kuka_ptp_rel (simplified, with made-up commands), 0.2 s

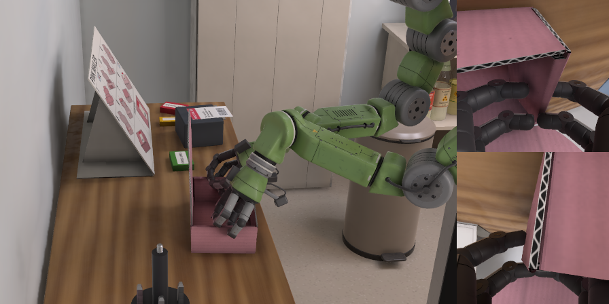R joints -22 -34 45 85 -13 -59 -50, 541 -109 50, 79 -8 -60, -3 98 -17, 6, tips 19 -12 133, 18 10 128, -18 7 128, -18 -3 128. L joints -28 -12 36 81 2 -99 -43, 545 88 48, 54 25 -80, 5 94 33, 15, tips 18 19 127, 18 -12 123, -18 -5 121, -18 13 123. Torso joints 698. Base. Camera 725 1344 866, -14 -88 -45, -99 14 3

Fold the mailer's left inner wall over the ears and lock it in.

R: PTP_REL {A1 -0.02, A2 0.20, A3 -0.06, A4 -0.21, A5 -0.03, A6 0.01, A7 0.03}
R: GRIP(0.0)
L: PTP_REL {A1 -1.38, A2 -3.45, A3 -4.52, A4 3.56, A5 -13.27, A6 17.00, A7 -2.41}
L: GRIP(0.0)
L: SET_thumb({thumb_x 0.0, thumb_y -4.0, thumb_z -0.6})
L: SET_index({index_x 0.0, index_y 0.2, index_z 3.0})
L: SET_middle({middle_x 0.0, middle_y 0.9, middle_z 1.1})
L: SET_ring({ring_x 0.0, ring_y -3.4, ring_z -0.5})
SET_base({forward 0.2, left 0.0, turn_left -0.05})
